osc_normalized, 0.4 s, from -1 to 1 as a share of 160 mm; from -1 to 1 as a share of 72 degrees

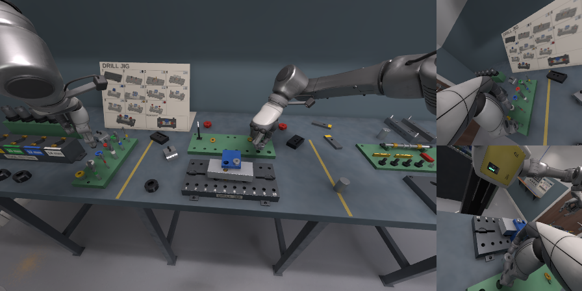R 606 -106 79, -2 2 -100, -71 70 3, 8, tips 17 33 122, 19 66 124, 7 48 68, -11 46 61. L 461 379 192, 0 0 -100, -71 -70 0, 15, tips 15 -28 134, 16 -73 135, 7 -47 80, -11 -43 71. Base. Head 5 40. Camera 140 8 465, 76 7 -65, 9 -100 0

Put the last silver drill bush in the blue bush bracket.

[-0.345, 0.406, 0.235, -0.003, 0.002, 0.105, 1.00, 0.000, 0.000, 0.000, 0.000, 0.000, 0.000, 0.000, 0.000, 0.000, 0.000, 0.000, 0.000, 0.000, 0.000, 0.000, 0.000, 0.000, 0.000, 0.72, 0.000, 0.000, 0.000, 0.000, 0.000, 0.000, 0.000, 0.000, 0.000, 0.000, 0.000, 0.000, 0.000, 0.000, 0.000, 0.000, 0.000]
